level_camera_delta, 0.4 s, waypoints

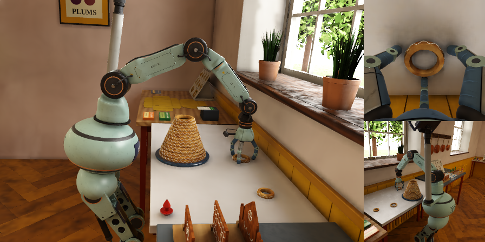R 315 544 1322, 0 100 0, 42 0 91, 98, tips 0 -57 147, 49 28 147, -49 28 146. Base. Camera 1359, 1 28 96, 100 -5 0

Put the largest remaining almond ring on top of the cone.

R500502500499501501465t500520500i483491500m517490500 B501500500
